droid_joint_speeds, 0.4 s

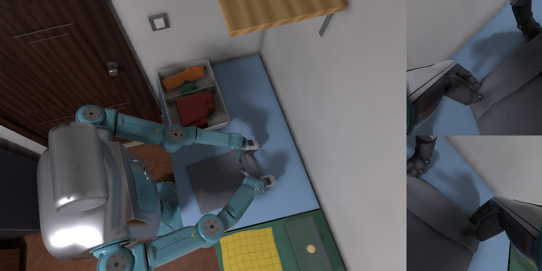R joints 69 4 -99 33 58 -39 49, 627 -110 818, -10 0 -100, 100 0 -10, 12, tips 15 29 125, 22 56 126, 4 57 125. L joints 67 -15 -96 1 71 -35 30, 625 68 819, -10 0 -99, -99 0 10, 14, tips 15 -30 125, 21 -58 126, 4 -60 126. Torso joints 382. Base. Camera 363 -256 2044, 5 37 -93, 95 -32 -7

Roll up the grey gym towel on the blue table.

[0.00, 0.01, 0.00, 0.01, -0.01, 0.00, 0.01, 1.00, 0.000, 0.000, 0.000, -0.001, -0.002, 0.001, 0.000, -0.015, 0.001, 0.00, -0.01, 0.01, -0.03, 0.01, 0.01, -0.03, 1.00, 0.000, 0.006, -0.001, 0.001, 0.003, -0.001, 0.000, 0.016, -0.002, 0.000, 0.000, 0.000, 0.000]
